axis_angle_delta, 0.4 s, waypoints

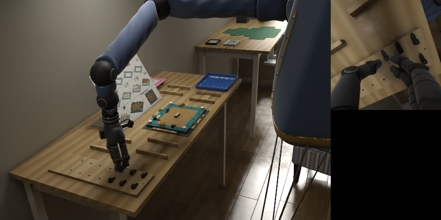R 723 57 55, -1 0 -100, -70 71 1, 21, tips 0 -22 176, 15 21 178, -15 21 178. Base. Camera 228 1042 773, 26 -87 -43, -96 -26 -6

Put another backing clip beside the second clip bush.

position: 0.0 0.1 -2.1; rotation: 0.33 0.04 0.94 0.7; gripper: 2.1; thumb: 0.0 0.0 0.0; index: 0.0 0.0 0.0; middle: 0.0 -0.1 0.0
base: 0.0 0.0 0.0
